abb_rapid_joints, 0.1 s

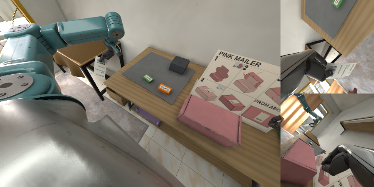R joints 60 48 -38 62 126 -76 -80, 574 -282 167, 14 52 -84, 22 81 54, 0, tips 14 38 123, 21 48 125, 4 49 125. L joints 88 80 -76 115 57 -115 27, 363 517 212, -64 48 -60, -77 -38 51, 0, tips 15 -40 123, 21 -48 124, 5 -52 124. Torso joints 253. Base. Head 40 54. Camera 146 47 537, 45 38 -81, 64 -77 0
T_ROB_R: MoveAbsJ [59.5,48.2,-37.9,62.5,126.4,-76.4,-80.3], vmax, fine, tool0;
T_ROB_R: g_MoveTo 0.0;
T_ROB_R: Set_thumb [13.9,38.5,123.4];
T_ROB_R: Set_index [21.4,47.8,124.7];
T_ROB_R: Set_middle [4.1,48.8,124.8];
T_ROB_L: MoveAbsJ [87.6,79.7,-76.0,115.0,57.3,-115.0,27.1], vmax, fine, tool0;
T_ROB_L: g_MoveTo 0.0;
T_ROB_L: Set_thumb [15.3,-40.5,123.0];
T_ROB_L: Set_index [21.0,-48.3,124.2];
T_ROB_L: Set_middle [4.9,-52.2,124.4];
Set_torso [253.0];
Set_base [0.0,0.0,0.0];
Set_head [40.0,54.3];

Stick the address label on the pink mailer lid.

T_ROB_R: MoveAbsJ [59.4,48.0,-37.9,62.0,126.4,-76.5,-80.6], vmax, fine, tool0;
T_ROB_R: Set_thumb [14.1,41.9,122.3];
T_ROB_R: Set_index [22.2,50.7,124.7];
T_ROB_R: Set_middle [4.2,49.6,124.6];
T_ROB_L: MoveAbsJ [100.3,75.1,-91.5,121.3,58.3,-115.1,29.8], vmax, fine, tool0;
T_ROB_L: Set_thumb [24.2,-70.2,107.2];
T_ROB_L: Set_index [18.2,-24.2,109.3];
T_ROB_L: Set_middle [4.9,-43.6,119.4];
Set_torso [254.9];
